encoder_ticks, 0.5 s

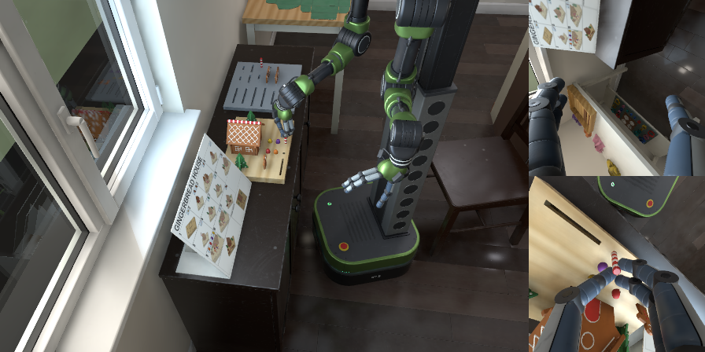R joints -34 -5 90 -35 -89 -81, 396 -73 889, -2 9 -100, -44 89 9, 0, tips 0 -9 145, 12 10 147, -12 4 145. L joints 71 -24 137 0 -105 -71, 250 449 1091, 68 10 -73, -74 8 -67, 126, tips 0 75 145, 12 -74 147, -12 -74 147. Torso joints 819. Base. Camera 631 1220 2161, -7 -65 -76, -98 17 -5
1667,1996,3069,1653,1034,1129,0,0,-9,145,12,10,147,-12,4,145,2854,1775,3606,2048,852,1242,126,0,75,145,12,-74,147,-12,-74,147,819,0,0,2048

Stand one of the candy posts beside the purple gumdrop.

1664,1999,3054,1652,1044,1139,0,0,-4,144,12,1,143,-12,3,145,2854,1775,3606,2048,852,1242,126,0,75,145,12,-74,147,-12,-74,147,819,0,0,2048
